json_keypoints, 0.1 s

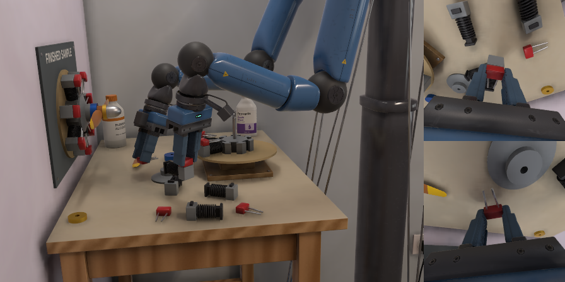R 593 49 61, 34 21 -92, -52 85 0, 29. L 485 253 109, 14 -15 -98, 74 67 0, 29. Base. Camera 525 1234 396, -10 -96 -25, -99 11 -4
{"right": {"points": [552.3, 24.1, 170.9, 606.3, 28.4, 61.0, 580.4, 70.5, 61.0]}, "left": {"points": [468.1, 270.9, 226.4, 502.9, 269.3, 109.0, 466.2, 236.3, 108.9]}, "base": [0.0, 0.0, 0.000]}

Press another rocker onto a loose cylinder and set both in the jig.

{"right": {"points": [529.7, 69.8, 180.6, 569.7, 98.9, 70.7, 553.6, 113.1, 70.7]}, "left": {"points": [409.9, 247.6, 243.9, 433.9, 235.0, 126.6, 419.0, 221.7, 126.7]}, "base": [-0.1, 0.0, 0.000]}
